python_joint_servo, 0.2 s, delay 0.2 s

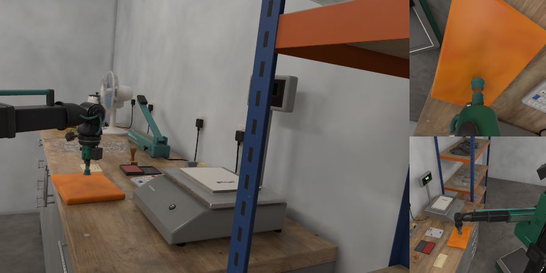R joints -71 94 151 121 0 -94 71, 299 707 51, 0 0 -100, 0 100 0, 40. Torso joints 604. Camera 920 -175 362, -27 95 -14, 95 29 11
arm.servo_j([-1.232, 1.638, 0.151, 0.121, 0.002, -1.643, 1.232])
arm.gripper.move(0.040)
torso.move(0.604)

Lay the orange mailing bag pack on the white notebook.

arm.servo_j([-1.229, 1.623, 0.150, 0.121, 0.002, -1.628, 1.229])
